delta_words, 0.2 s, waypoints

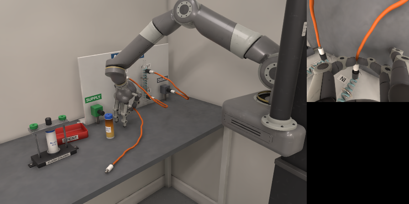R -118 511 1254, 20 88 43, -63 46 -63, 2, tips 0 -17 158, 30 95 176, 0 9 162, -30 95 176. Base. Camera 581, -1 35 94, 100 2 0

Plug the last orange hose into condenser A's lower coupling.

R left 3 up 2 away 2 tipaway 0 close 2t500511494i500500500m500481487r500500500
